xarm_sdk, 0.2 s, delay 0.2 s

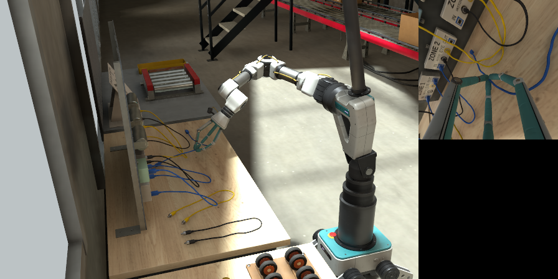R 689 -275 63, 72 5 -69, -69 -4 -72, 1, tips 0 -5 201, 6 4 202, -8 5 201. Base. Camera 1006 1560 986, -18 -88 -43, -97 23 -7
arm.set_servo_cartesian([689.1, -275.0, 63.4, -133.5, 0.2, -86.3])
arm.set_gripper_position(7)
arm.move_thumb(0.0, -4.8, 200.9)
arm.move_index(6.5, 3.9, 201.6)
arm.move_middle(-7.6, 4.8, 201.2)
base.move(0.0, 0.0, 0.0)

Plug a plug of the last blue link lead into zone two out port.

arm.set_servo_cartesian([633.0, -225.5, 75.8, -141.1, 0.1, -97.3])
arm.set_gripper_position(44)
arm.move_thumb(0.0, 7.4, 195.0)
arm.move_index(-12.0, -6.6, 193.0)
arm.move_middle(10.3, -5.9, 193.2)
